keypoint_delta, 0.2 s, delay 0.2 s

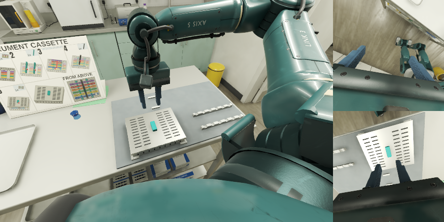R -50 286 316, 0 100 0, -95 0 -32, 36. L -480 136 -104, 0 100 0, 81 0 58, 110. Base. Head -35 46. Camera 465, 0 72 70, 100 0 0

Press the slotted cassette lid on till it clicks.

R500487500500500500500500500 L500500500 B500500500 E500500
